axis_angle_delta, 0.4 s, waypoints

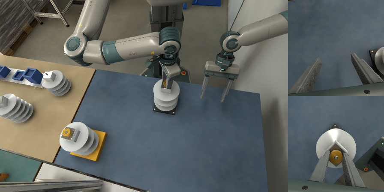R 506 -50 231, 0 0 -100, -95 -32 0, 33. L 572 159 180, 48 -13 -87, -25 -97 0, 80. Camera 909 -105 875, -47 -8 -88, 2 100 -10

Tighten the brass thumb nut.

right position: 0.0 0.0 0.0; rotation: -0.03 0.03 -1.00 2.4; gripper: 2.3
left position: 0.0 0.0 0.0; rotation: -0.41 0.77 0.49 0.1
